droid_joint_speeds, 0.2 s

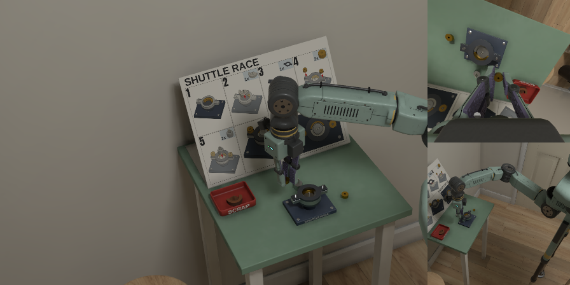R joints 6 97 -81 86 96 -99 -133, 675 342 107, 1 0 -100, -56 83 0, 15. Torso joints 618. Base. Camera -592 478 1304, 77 2 -64, -5 -99 -9

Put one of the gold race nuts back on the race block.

[0.25, -0.07, 0.04, 0.44, 0.02, 0.03, -1.00, 0.93, 0.001, 0.000, 0.000, 0.00]
